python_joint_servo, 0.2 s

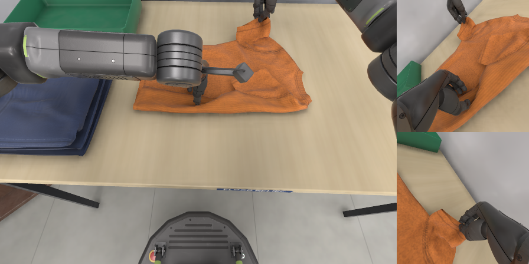R joints 98 22 -77 39 87 -59 -13, 757 -197 61, 1 0 -100, 89 46 1, 0, tips 16 50 121, 21 58 126, 4 52 124, -13 49 122, -27 51 109. L joints 100 23 -93 113 54 -83 85, 483 -1 24, -4 1 -100, -99 15 4, 21, tips 15 -29 124, 21 -65 125, 4 -66 125, -13 -66 122, -27 -68 109. Torso joints 173. Base. Head 0 52. Camera 156 -1 433, 47 0 -88, 0 -100 0
right.servo_j([1.704, 0.377, -1.350, 0.681, 1.515, -1.024, -0.220])
right.gripper.move(0.000)
right.move_thumb(0.016, 0.050, 0.121)
right.move_index(0.021, 0.058, 0.126)
right.move_middle(0.004, 0.052, 0.124)
right.move_ring(-0.013, 0.049, 0.122)
right.move_little(-0.027, 0.051, 0.109)
left.servo_j([1.750, 0.396, -1.632, 1.979, 0.939, -1.447, 1.489])
left.gripper.move(0.021)
left.move_thumb(0.015, -0.029, 0.124)
left.move_index(0.021, -0.065, 0.125)
left.move_middle(0.004, -0.066, 0.125)
left.move_ring(-0.013, -0.066, 0.122)
left.move_little(-0.027, -0.068, 0.109)
torso.move(0.173)
base.move(0.000, 0.000, 0.000)
head.move(0.001, 0.900)

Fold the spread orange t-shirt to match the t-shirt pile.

right.servo_j([1.704, 0.378, -1.350, 0.682, 1.515, -1.024, -0.220])
right.move_thumb(0.019, 0.069, 0.110)
right.move_index(0.019, 0.038, 0.118)
right.move_middle(0.004, 0.048, 0.122)
left.servo_j([1.739, 0.395, -1.638, 1.979, 0.924, -1.441, 1.493])
left.gripper.move(0.023)
left.move_thumb(0.015, -0.028, 0.124)
left.move_index(0.021, -0.066, 0.125)
left.move_middle(0.004, -0.065, 0.125)
left.move_ring(-0.013, -0.067, 0.122)
